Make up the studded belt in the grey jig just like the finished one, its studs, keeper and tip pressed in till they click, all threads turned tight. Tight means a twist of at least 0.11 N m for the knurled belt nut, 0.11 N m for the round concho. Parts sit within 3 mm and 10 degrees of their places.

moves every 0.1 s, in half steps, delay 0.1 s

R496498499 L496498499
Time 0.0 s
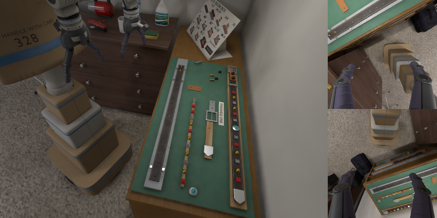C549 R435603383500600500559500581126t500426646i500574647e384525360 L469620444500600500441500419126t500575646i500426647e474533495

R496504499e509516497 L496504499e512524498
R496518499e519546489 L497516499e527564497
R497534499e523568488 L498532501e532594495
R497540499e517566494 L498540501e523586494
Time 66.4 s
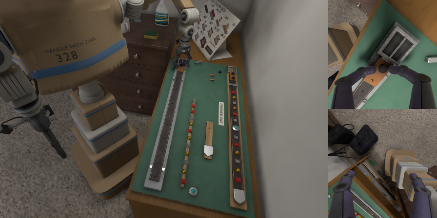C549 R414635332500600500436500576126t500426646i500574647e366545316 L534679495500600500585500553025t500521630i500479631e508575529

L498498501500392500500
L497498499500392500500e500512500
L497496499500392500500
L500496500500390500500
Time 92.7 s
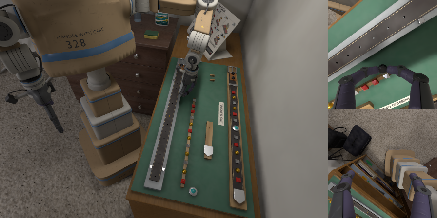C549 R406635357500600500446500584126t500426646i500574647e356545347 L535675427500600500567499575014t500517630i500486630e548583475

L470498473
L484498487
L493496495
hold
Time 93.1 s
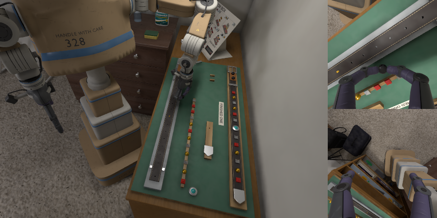C549 R406635357500600500446500584126t500426646i500574647e356545347 L530675421500600500566500575014t500517630i500486630e546583466

hold
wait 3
L501496502
hold
hold
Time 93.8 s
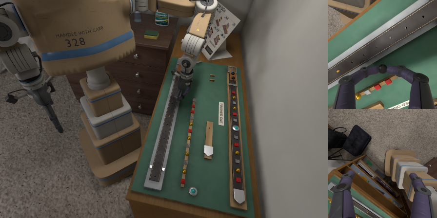C549 R406635357501600500446500584126t500426646i500574647e356545347 L530675421500600500566500575014t500517630i500486630e546583466

L498498501
hold
B500500501
B500501508
B499502520
B498503534
B497504547
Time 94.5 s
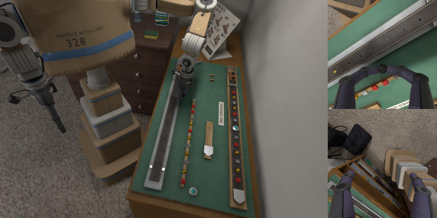C549 R409635356501600500444500583126t500426646i500574647e359545345 L531675424500600500564500577014t500517630i500486630e546583470

B497505558
B497505565
B497506571
B496506571
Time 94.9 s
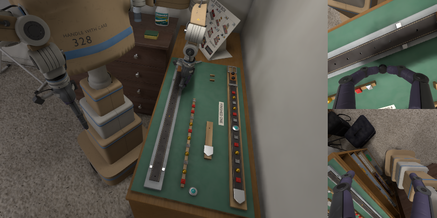C549 R426635359500600500431500572126t500426646i500574647e379545340 L535675447500600500550500586014t500517630i500486630e542583494

B496506570
B497506565
B497505558
B497504548
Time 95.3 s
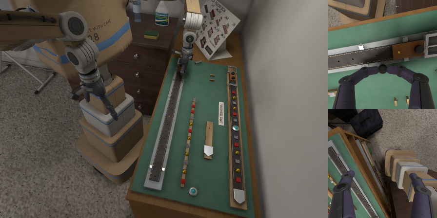C549 R447635367500600500417500556126t500426646i500574647e405545338 L535675476500600500531500595014t500517630i500486630e532583523

B498503535
B499502522
hold
hold
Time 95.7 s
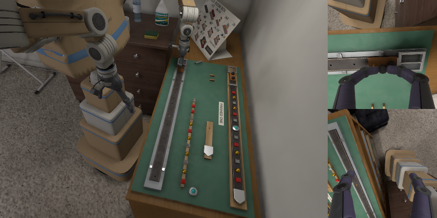C549 R457635373500600500411500546126t500426646i500574647e419545339 L532675491500600500520500598014t500517630i500486630e524583537

hold
hold
hold
hold
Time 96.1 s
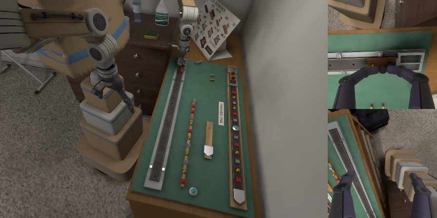C549 R457635373500600501411500546126t500426646i500574647e419545339 L532675491500600500520500598014t500517630i500486630e523583538

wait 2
L498498498500508500500
L497498494500522500500
L496498487500546500500
L494498479500568500500
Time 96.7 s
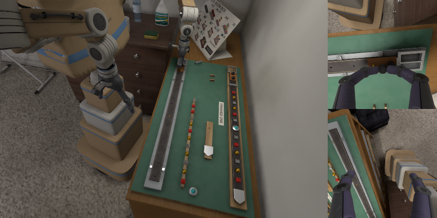C549 R457635373500600500411500546126t500426646i500574647e419545339 L532675490500600500527500596014t500517630i500486630e524583537

L494500475500574500500
L494502479500570498500
L496506487500548498500
L497510494500522500500
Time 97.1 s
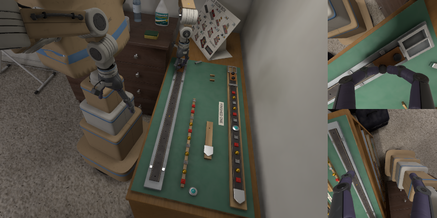C549 R457635373500600501411500546126t500426646i500574647e419545339 L531676485500600500572500569014t500517630i500486630e525582532

hold
L498500500
hold
hold
hold
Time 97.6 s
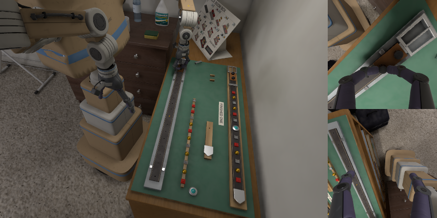C549 R457635373500600501411500546126t500426646i500574647e419545339 L531678484500600500578500562014t500517630i500486630e525583531

hold
L498498500
L498500500
L498504500
L498504502
L498502502
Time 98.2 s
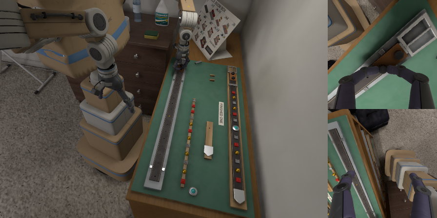C549 R457635373500600501411500546126t500426646i500574647e419545339 L531679484500600500578500562014t500517630i500486630e525584531

hold
hold
L498498500
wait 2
L496496501498546500500t500496497i500505498e501488496
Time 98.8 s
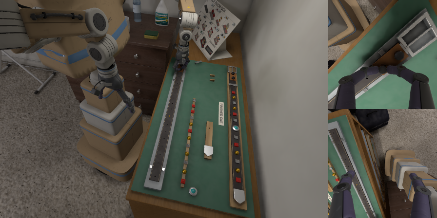C549 R457635373500600501411500546126t500426646i500574647e419545339 L531679484500600500578500562014t500516630i500486630e525584531

L496498503500590500500t500495497i500507497
L498498502500604500500
L496496501500606500500t500495498i500508497
L496496503500606500500
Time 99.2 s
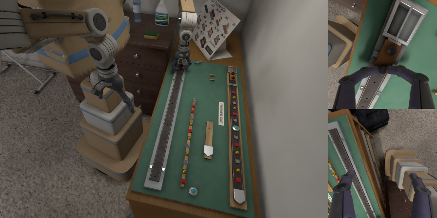C549 R457635373500600501411500546126t500426646i500574647e419545339 L531680485500600500599500514014t500516629i500486630e525582530

L498498502500606500500e500486490
L498498502500606498500i500507497
L498496502500608498500
L498498502500606500500
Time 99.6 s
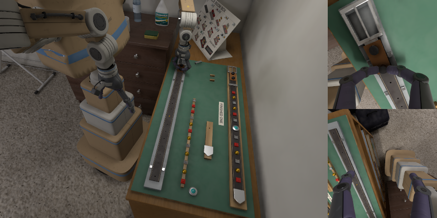C549 R457635373500600501411500546126t500426646i500574647e419545339 L531679485500600500579500439013t500516630i500486630e525579529

L498498500500598500500e501500496
L498496500500560500500
hold
hold
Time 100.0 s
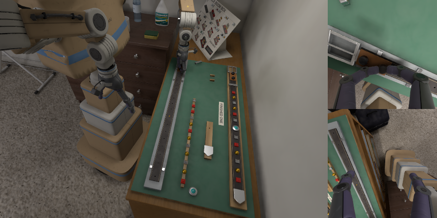C549 R457635373500600501411500546126t500426646i500574647e419545339 L532679485500600500525500403013t500516630i500486630e525578528

hold
L498492500500494500500t500497499i500504499
L498488500500484500500t500501500i500501500
L498490500500452500500t500502500i500498500
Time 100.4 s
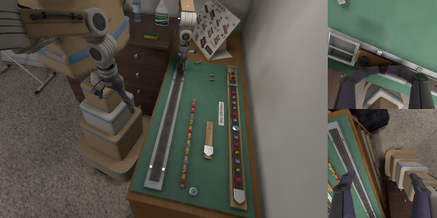C549 R457635373500600501411500546126t500426646i500574647e419545339 L532679485500600500524500403014t500516630i500486631e525578528

L496494501500418498500t500504499i500496499
L496498501500404498500t500504500i500496499
L498498500500398500500t500502500i500496500
L498498500500398500500i500497500
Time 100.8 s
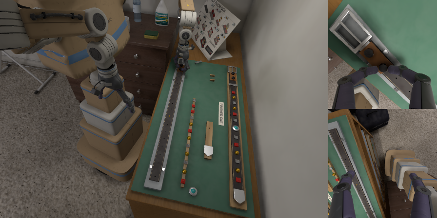C549 R457635373500600501411500546126t500426646i500574647e419545339 L531678485500600500570500429021t500520630i500483631e525580530

L498498500500402500500e500510500
L498498500500402500500
L498496498500400500500
L498496498500400500500
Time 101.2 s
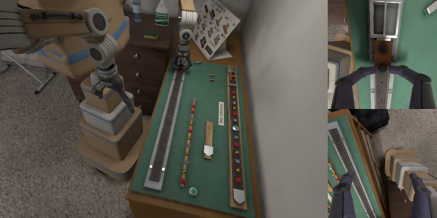C549 R457635373500600501411500546126t500426646i500574647e419545339 L531678485500600500599500488024t500521630i500480631e525582531

L498498500500400500500e500510498
L498498500500398500500
L498498500500398500500
L498498500500402500500
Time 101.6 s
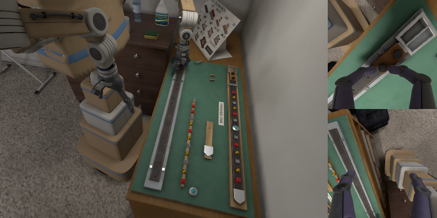C549 R457635373500600501411500546126t500426646i500574647e419545339 L531678484500600500574500567024t500521630i500480631e525585531

L498496500500402500500e501496496
L500496500500398500500
L500496500500400498500e500498500
L498498500500400500500
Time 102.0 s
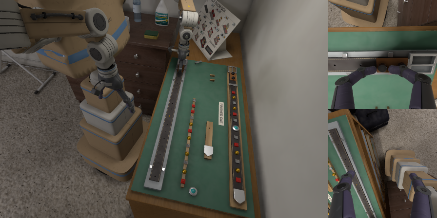C549 R457635373500600501411500546126t500426646i500574647e419545339 L532678484500600500508500600024t500521630i500480631e525586532

L498498500500400500500e501498494
L498498502500400500500
L498496500500400500500e500506498
L498498502500400500500
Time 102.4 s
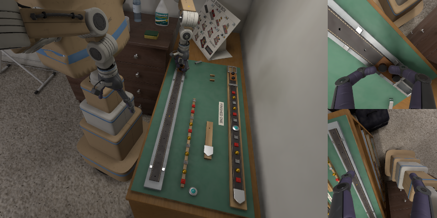C549 R457635373500600501411500546126t500426646i500574647e419545339 L532678484500600500437500578024t500521630i500480631e525586532

L498500500500408498500
L498500500500444500500
L498498500500480500500
hold
